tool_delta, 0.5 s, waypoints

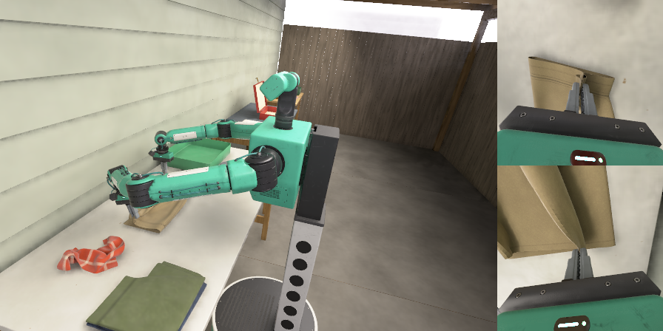R -427 777 1579, 8 100 -1, -96 8 26, 2. L -445 799 1135, 33 94 -9, -90 34 26, 5. Base. Camera 845, 4 40 92, 100 -10 0

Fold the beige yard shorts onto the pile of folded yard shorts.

R499455453502501501498 L498466480486500500497 B500500500
